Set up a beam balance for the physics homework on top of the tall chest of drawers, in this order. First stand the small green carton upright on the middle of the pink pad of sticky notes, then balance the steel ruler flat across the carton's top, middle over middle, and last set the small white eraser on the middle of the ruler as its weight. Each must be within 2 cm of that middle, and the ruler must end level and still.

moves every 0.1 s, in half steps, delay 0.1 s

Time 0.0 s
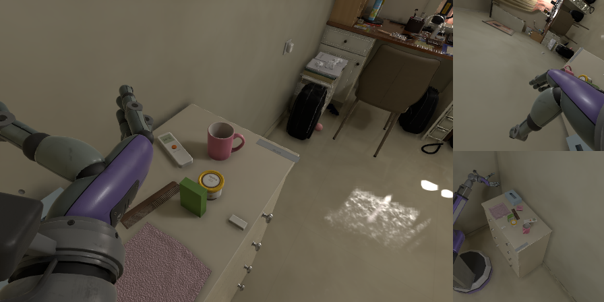C544 R468540302431483571566527570093t515490622i521603619m504605623r487605619l472601598e505557243

hold
R501502504503498497500t500504500i500497501m500496500r500496500l500498501
R499506510506496491500t500507500i500494502m500493500r500493500l500495503
R499510518510494484500t500510500i500491503m500490500r500490500l500493504
R497514526514490477500t500510500i500490503m500490500r500490500l500493503
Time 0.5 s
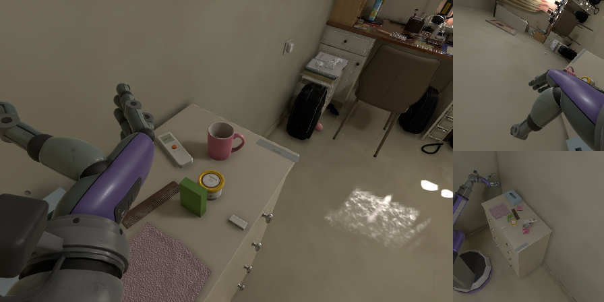C544 R468541304429484568565520573085t515497622i521597621m504598623r488598620l472597601e506559245

R496518532518488472500t500511500i500490502m500489500r500490500l501493503
R495522534521486468500t500511500i500490501m500489500r500490500l501493503
R495522534523486469500t500509500i500489501m500489500r500489500l500494502
R497522534523486469500t500507500i500495500m500495500r500491500l500493502
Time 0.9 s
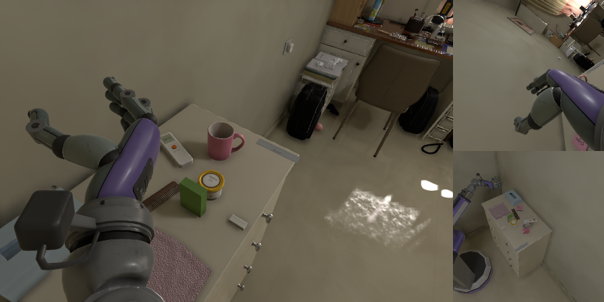C544 R466546310420490559560496580058t515510622i521584623m504584623r488584620l472588605e511566252

R497522534523486469500t500506500i500496500m500495500r500496500l500493502
R497522534523486469500t500505500m500496500r500497500
R496522532522486471500t500499500i500497500l500499500
R496524532522486471500t500500499l500499500
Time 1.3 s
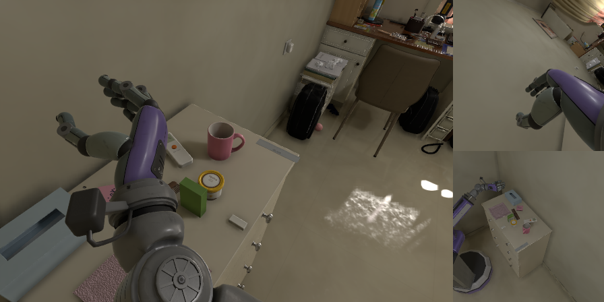C544 R465551317414499550548471583048t515516622i521580623m504579623r488579620l472581607e516572261

R498524532524486471500t500499500i500501500
R500522533524486471500t501508499i500497500m500497500
R500524531524486471500t500500501i500499500m500500499
R500524531525486474500t500502500m500499500
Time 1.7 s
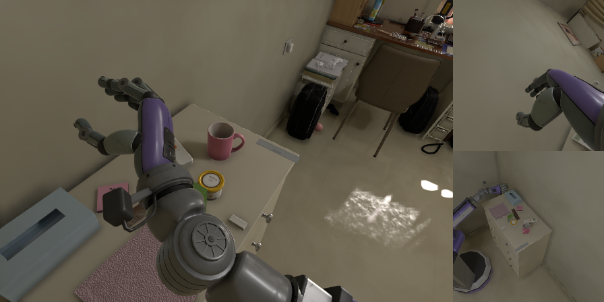C544 R464556323410509542532448579043t516519622i521577623m504577623r488578620l472581606e522577270

R501524529525486474500t499498500m500501500
R503524530526486472500
R506526526525486474500m500501500
R508528525527486474500
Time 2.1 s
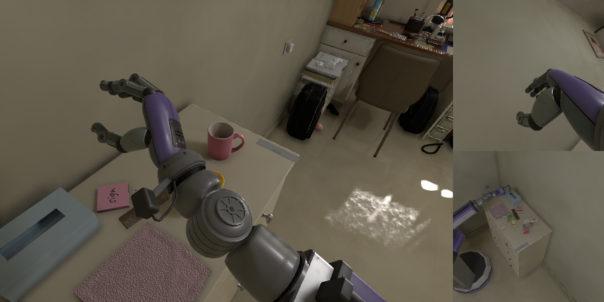C544 R464562329409519536513430570046t515517622i521578623m504578623r488578620l472581606e527582280

R509528521527484474500
R511530519527484474500
R514532516527486476500
R517532515529486476500
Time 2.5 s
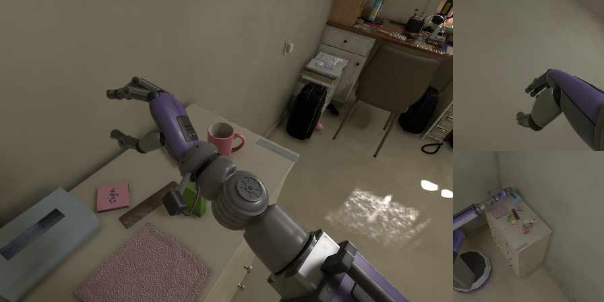C544 R466568333409529531492417554046t515517622i521578623m504578623r488578620l472581606e533585289

R519532513529484476500
R522534512529484476500
R523536508529486476500
R525536507529486476500
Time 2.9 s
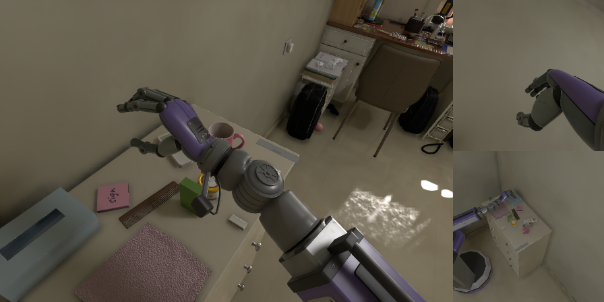C544 R470576335412537529473410534046t515517622i521578623m504578623r488578620l472581606e539589297

R528536505529484476500
R530538504531484477500
R531538502530484479500
R531538502530484479500
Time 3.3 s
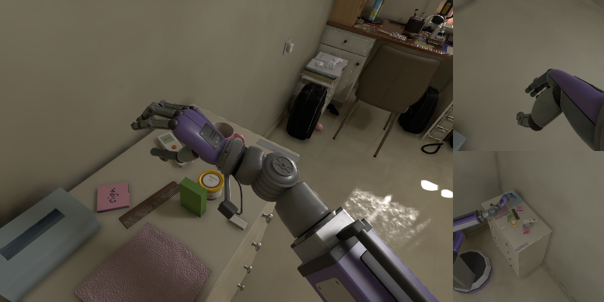C544 R476584336415544529457410510046t515517622i521578623m504578623r488578620l472581606e546591303

R531538500530484479500
R531538500530484479500
R531538500530486479500
R533538500530486479500
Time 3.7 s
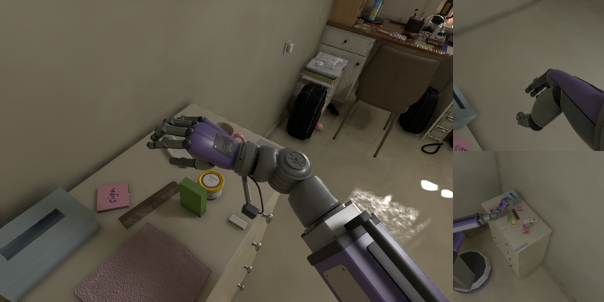C544 R483592337418549530445418485046t515517622i521578623m504578623r488578620l472581606e552594308

R533540498530484479500
R533540498530484479500
R532538498530484479500
R532538498530484479500
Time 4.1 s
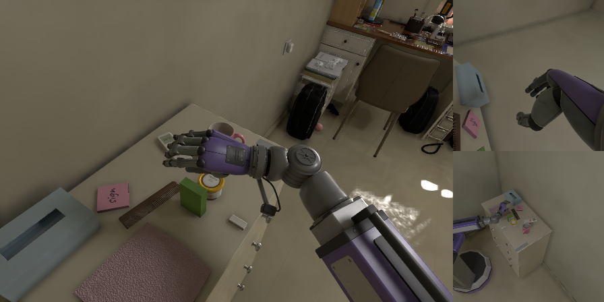C544 R490601337422553533437432462046t515517622i521578623m504578623r488578620l472581606e558595312

R530538497530484479500
R530538497530484479500
R530538497530482479500
R530536497530482479500
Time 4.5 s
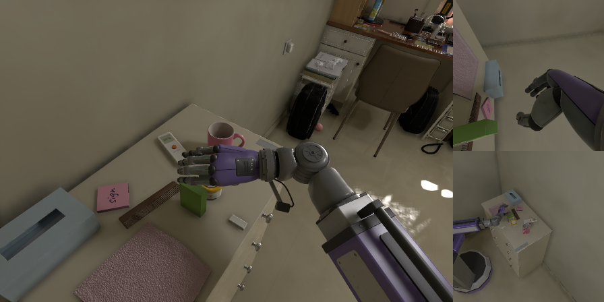C544 R496609337425556537435452441046t515517622i521578623m504578623r488578620l472581606e561595315

R527536499530482479500
R523534498530484481500
R521532499532484481500
R519530499530484481500
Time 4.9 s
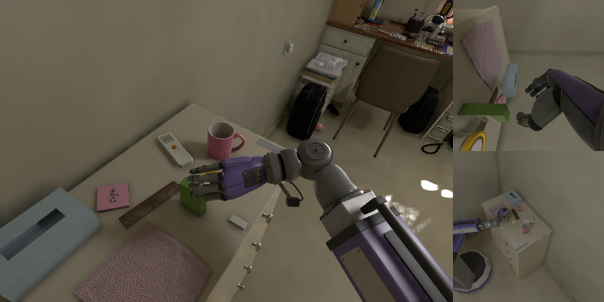C544 R502616337428556541438475425046t515517622i521578623m504578623r488578620l472581606e563595316

R516528500528484480500
R512522501525486484500
R506516502518490486500
R504510501513492491500
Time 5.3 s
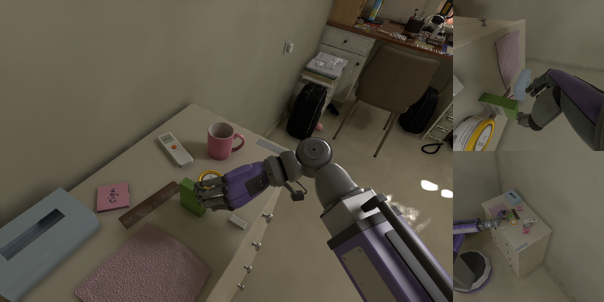C544 R504621337430557544445496417046t515517622i521578623m504578623r488578620l472581606e563595317

hold
R501502498502498499500
hold
hold
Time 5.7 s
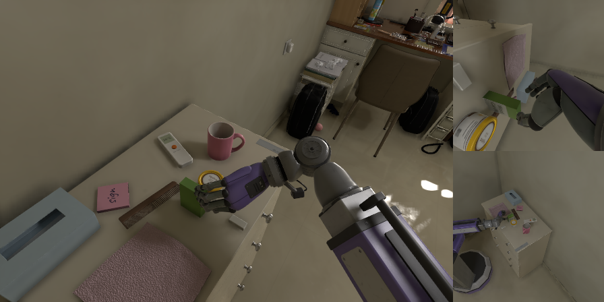C544 R505622337430557544446500416046t515517622i521578623m504578623r488578620l472581606e562595317

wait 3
R501498498
hold
hold
R498500499
R488508507
R476518514
R463530523500502500500
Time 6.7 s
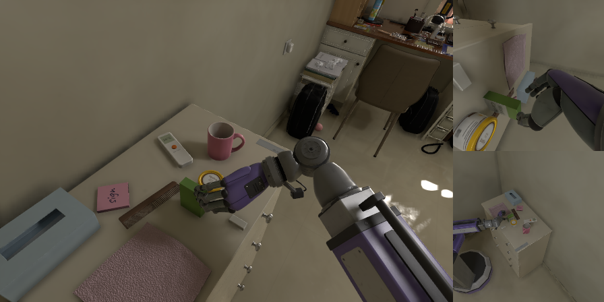C544 R503623338430557544446500416046t515517622i521578623m504578623r488578620l472581606e560596319

R456538528
R458536526
R467528523
R478518515
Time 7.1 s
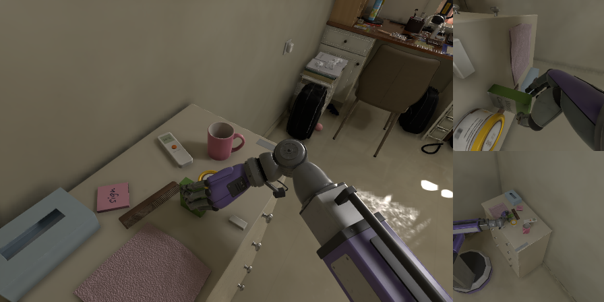C544 R495630344431557544446500416046t515517622i521578623m504578623r488578620l472581606e553602324

R487510509
R495504503
R498500499
hold
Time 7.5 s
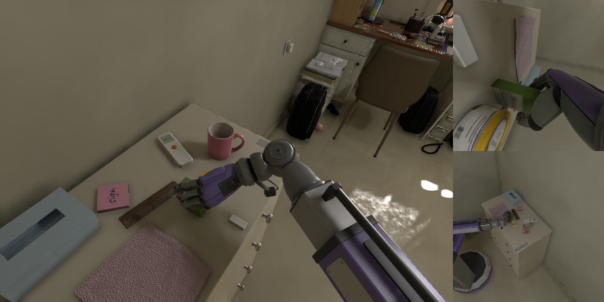C544 R492633346431557545446500416046t515517622i521578623m504578623r488578620l472581606e552603325

Rt500503500i500496500m500497500r500496500l500487501
Rt500505500i500495500m500495500r500495500l500486501
Ri500494500m500495500r500494500
Rt500504500i500493500m500495500r500494500l501494500
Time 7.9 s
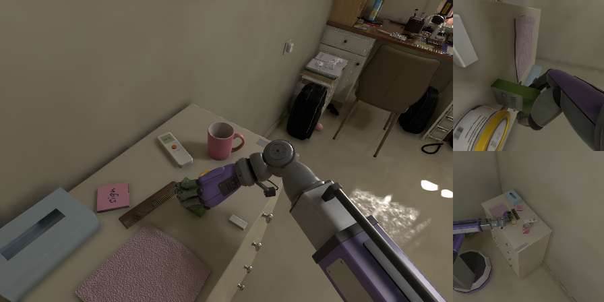C544 R492632345431557545446500416039t515520622i521574623m504574623r488574620l472569607e552603325

Rt500504500i500494500m500495500r500494500l500495500
Rt500504500i500493500m500495500r500494500
Rt500505500i500493499m500495500r500494500l500496500
Rt500505500i500493499m500495500r500494500
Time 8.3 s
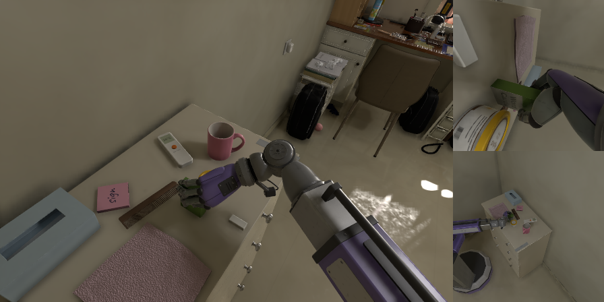C544 R492632345431557545446500416027t515525622i521565623m504568623r488567620l472563607e552603325

Rt500505500i500497500m500495500r500494500l500497500
Rt500500499i500501500m500495500r500494500l500497500
Rt500500499m500495500r500499499l500497500
Rt500507499i500498500m500500499r500497499l501500500
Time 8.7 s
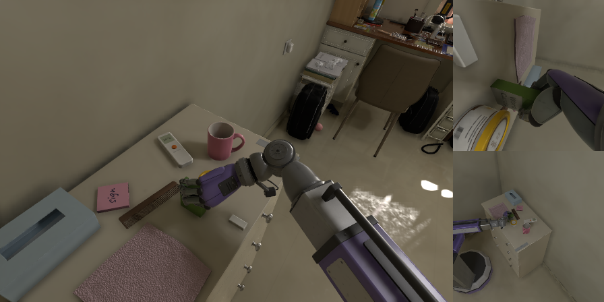C544 R492632345431557545446500416023t515525622i521564623m504562623r487561620l472559608e552603325

Rt501516497i500494499m500500499l500501500
Rt502521494i499491498m500497498
R501490498t502521493i499490498m500494498r501495499
R501474498
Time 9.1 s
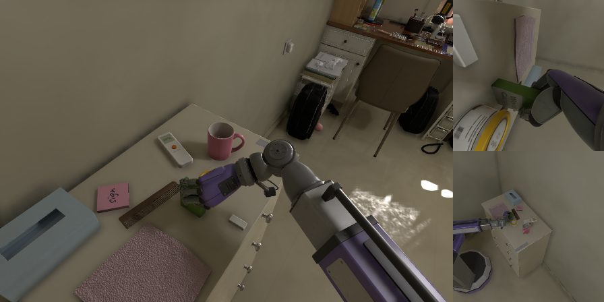C544 R492632345431557545446500416020t515528622i521563623m504563623r487562620l472559608e552602325

R501460498i500489497
R501456498t500520493m500496498
R500462500
R500474500
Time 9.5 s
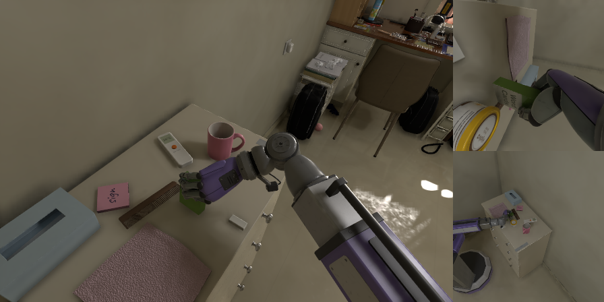C544 R492625345431557545446500416020t516528622i521563623m504562622r488560620l472559608e552596325

R498486499
hold
R501498498
hold
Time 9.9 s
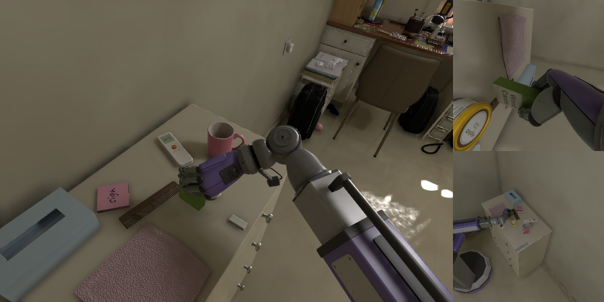C544 R492622345431557545446500416020t516528622i521563623m504562622r488560620l472559608e551595325

Rt499519494r500496499
R496498499
R482498499502502499500
R462498503503506497500
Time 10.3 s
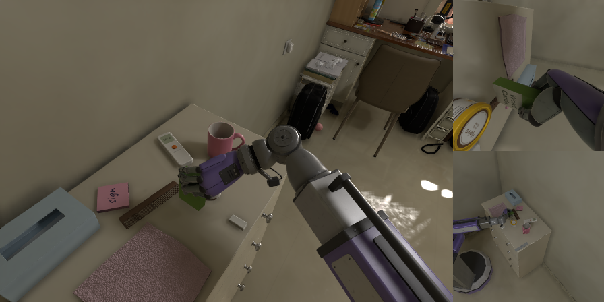C544 R491622346431557545445500416020t516528622i521563623m504562622r487560620l472559608e550594325

R433498505505510495500
R411498508505510495500t498519493r500495498
R397498508505512495500
R390496509505514495500
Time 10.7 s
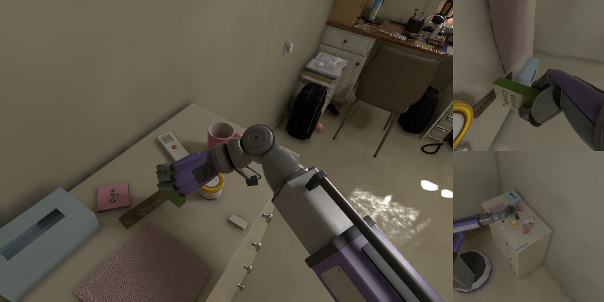C544 R474623348437558552439505421020t516528622i521563623m503562622r487560620l472559608e535593324

R391496507505514497500
R391498507504514499500
R399502507502514499500
R410504506502512501500
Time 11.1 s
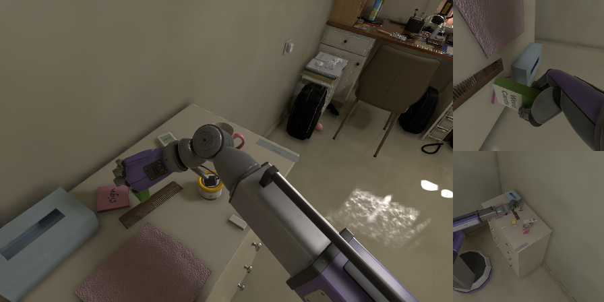C544 R453623349444558559432509427020t516528622i521563623m503562622r487560620l472559608e515592323

R431506505502510501500
R450506502502508501500
R469504500502506501500
R484504500t497519493m501496499r501496499
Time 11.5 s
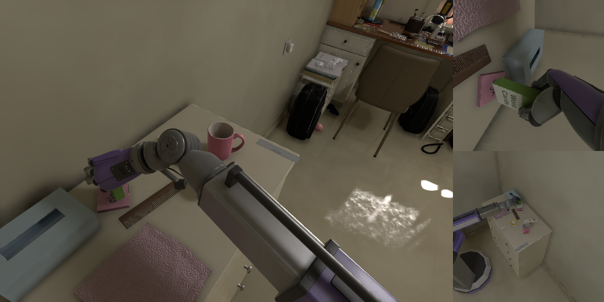C544 R441624350448557563428509432020t516528622i521563623m503562622r487560620l472559608e504593322

R494502498
hold
R501498498
R501498498500502500500
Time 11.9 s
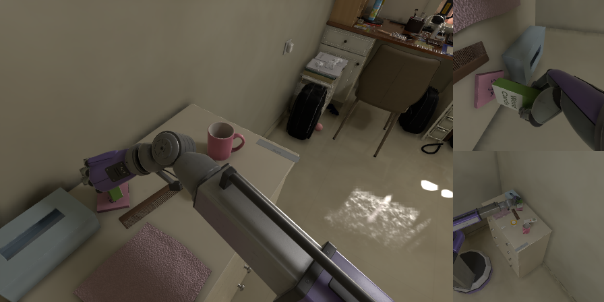C544 R440625350448557563427509432020t515528622i521563623m504562623r487561620l472559608e503594322

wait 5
R502498499
hold
hold
hold
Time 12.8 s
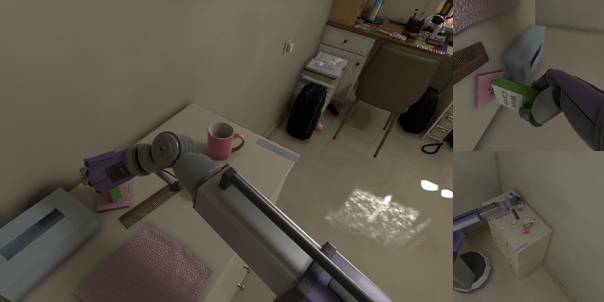C544 R440625350448557564427509432020t515528622i521563623m504562623r487561620l472559608e503594321

R504506499499500504500r501494498
R504514499497500505500
R504518499497500505500
R502514499
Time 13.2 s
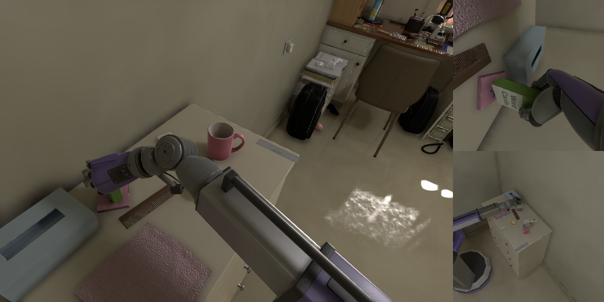C544 R441628350447557563427506432020t515528622i521563623m504562623r487561620l472559608e504597322

R502512499499500502500
R501508498t499514496i499492499m500497499r500496499
R500504500t499505499i500497500m500499500r500499500
Rt500499500i501500500m500501500r500501500
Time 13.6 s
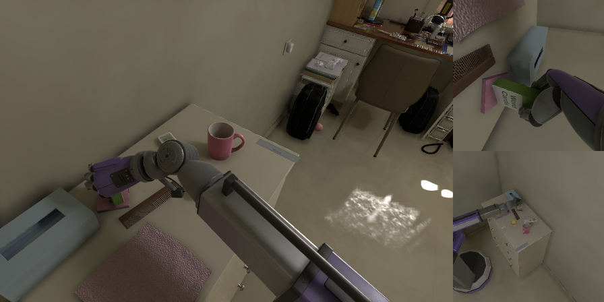C544 R441630350446556563427505432021t515527622i521563623m504563623r487561621l472559608e504599322

R502498499i500501500l500501500
Ri500502500m500501500r500501500l500502500
Rt500500499m500501500r500501500l500502500
Rt500498500i500504500m500503500r500503500l500504500
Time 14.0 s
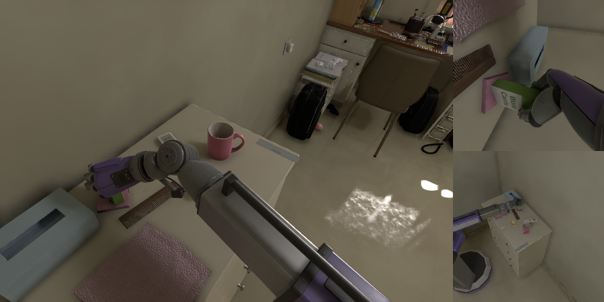C544 R441630350446556563427505432024t515525622i521565623m504564623r487563621l472561608e504599322

Rt500494499i500509500m500508500r500507499l500509500
Rt500493500i500512500m500511500r501509499l500514500
Rt500493500m500510500r500513499l500512500
Rt500496500l501508499
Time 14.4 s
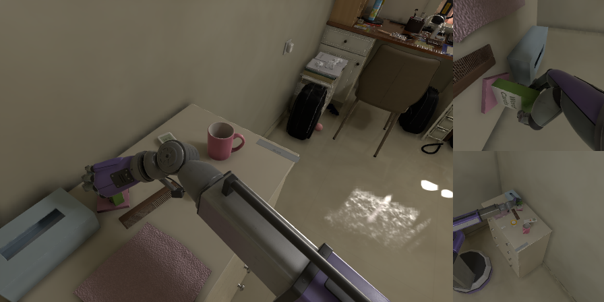C544 R441630350446556563427505432042t515518622i521576623m504575623r488573620l472575608e504599322

Rm500503500l500505499
hold
hold
Rl500501500
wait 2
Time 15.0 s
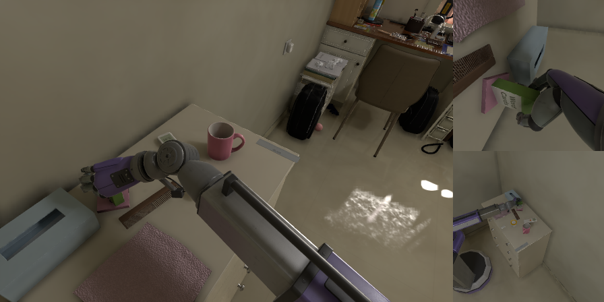C544 R441630350446556563427505432046t515517622i521578623m504578623r487579619l472580607e504599322

Rt500501500
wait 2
R505480495
R509460488
R515440483
R517430482t500499500i500502500m500501500r500501500l500501500
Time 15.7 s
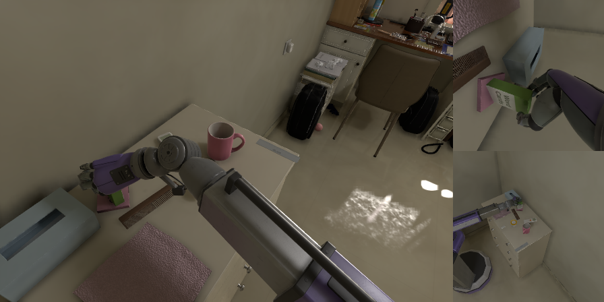C544 R442623349446556563427505432046t515517622i521578623m504578623r487579619l472580607e506593320

R523440490498506501500t500495500i500505500m500505500r500504500l500505499
R531458502494512500500t500492500i500508500m500508500r500508500l500508498
R551474519489522501500t500489500i500510499m500510500r500510500l500508498
R573482536487530503500m500508500r500508500l500507498
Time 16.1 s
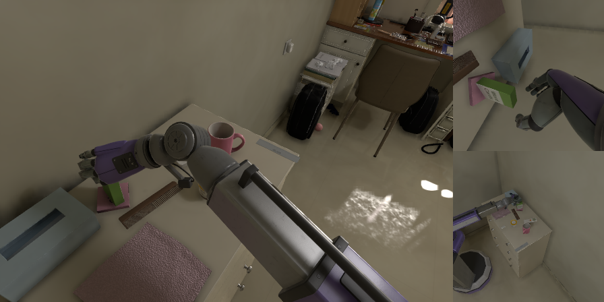C544 R449614349451559564421502438062t515509622i521586623m504586623r487587619l472587605e511585318

R589488546485534502500t500495500
R596490554485534502500
R597492556485534502500
R599496557485534500500
